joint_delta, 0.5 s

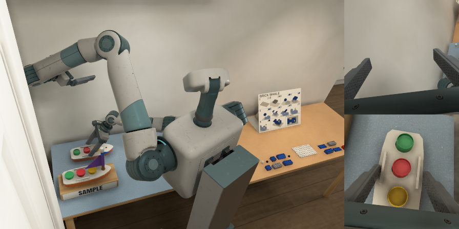R joints 46 -2 -52 57 -129 60 -33, 706 154 58, 19 53 -83, 94 -33 1, 90. L joints 135 -13 136 99 101 110 -157, 667 161 640, 31 -91 -27, -90 -18 -41, 128. Torso joints 864. Camera -400 641 1317, 54 -56 -63, -65 -75 11

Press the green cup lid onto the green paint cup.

R429609498754465558617501 L501500500501500500500500
